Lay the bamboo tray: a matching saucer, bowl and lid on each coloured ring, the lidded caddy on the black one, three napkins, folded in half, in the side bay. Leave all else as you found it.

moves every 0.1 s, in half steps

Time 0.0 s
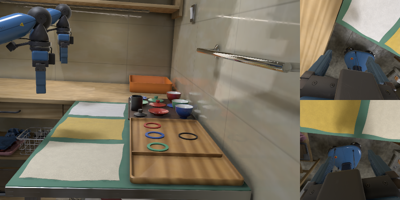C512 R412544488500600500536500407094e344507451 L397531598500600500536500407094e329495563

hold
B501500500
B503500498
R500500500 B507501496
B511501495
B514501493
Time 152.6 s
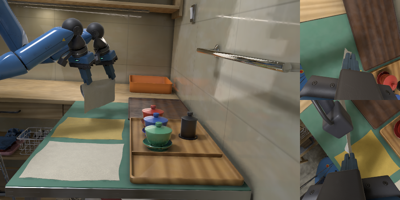C512 R441544537518590539591500459002e373528473 L461544581531589534590484459002e369522561

R497498464500516500500 L522498452499516494500
R496498470500514500500 L518498459497514495500
R497500476500512500500 L514498468498512497500
R499500482500510500500 L510498478498508497500
R497498488500506500500 L506498483499506498500
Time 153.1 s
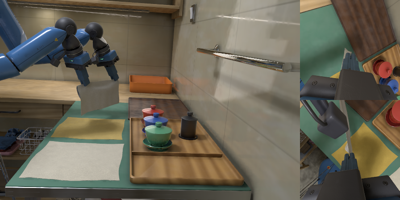C512 R441544529523590537585500447002e369530469 L465544570538588528583480449002e369522558

R499498494 L504500491
R499500498500502500500
R500500500
hold
hold
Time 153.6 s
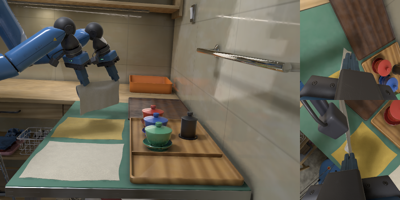C512 R441544529524590537584500446002e368530469 L466544569539588527583480447002e369522558

hold
hold
L498500501
R497498499
hold
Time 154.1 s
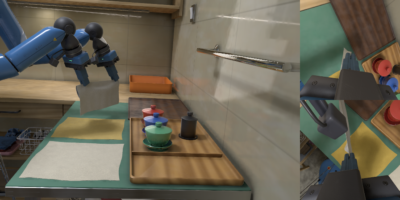C512 R440544529524590537584500446002e368530469 L466544569539588527583480448002e369522558

hold
hold
hold
B500495494
B500484482
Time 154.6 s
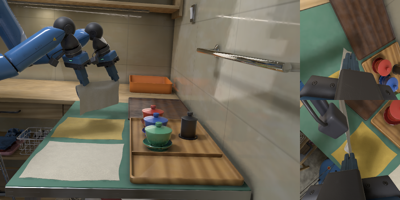C512 R440544528524590536584500445002e368530467 L466544568539588526582480447002e369522557

L500498496502500499500 B500472470
B500462459
B500454449
R501500490 L502498492 B500447442
B499444438
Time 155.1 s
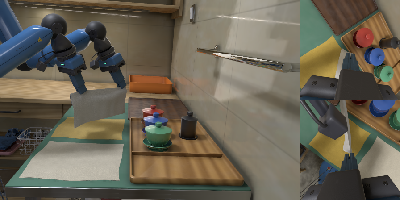C512 R447544484530590532573500432002e365530438 L479544519543588520572480434002e381522525

B499444437
B499446439
B499450444
B499457452
B500466461
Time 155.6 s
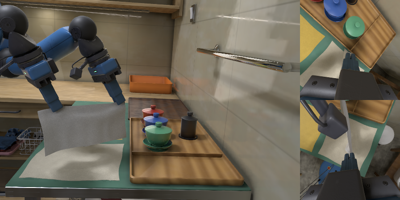C512 R443544427536590525557500418002e354530400 L482544454547588511556480419002e389522482

B501476473
B501488486
B502498495
B507502497
B514503495
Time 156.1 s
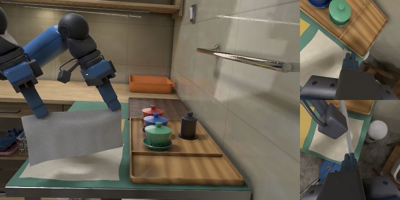C512 R441544415538590523552500414002e351530392 L482544440547588507551479417002e390522472

B520504492
B525505489
B529506487
B531506486
B532506485
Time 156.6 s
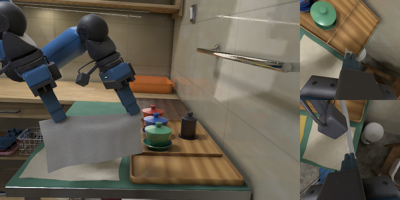C512 R455544408538590521548500412002e363530390 L497544431547588505547480414002e406522468

B531507486
B528507487
B525505488
B520504490
B514503493
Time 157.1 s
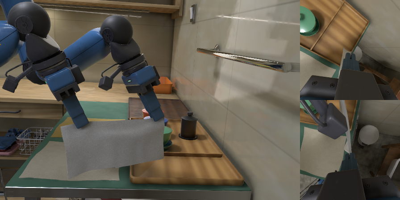C512 R469544401539590519544500410002e375530388 L511544423547588503543480412002e422522464

B507501497
hold
hold
hold
hold
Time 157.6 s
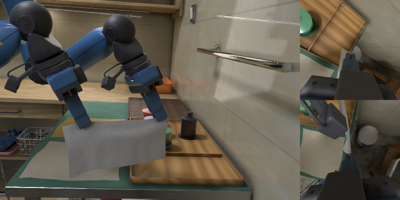C512 R469544401540590519543500410002e377530387 L512544422548588503543480412002e424522463

hold
hold
hold
hold
hold
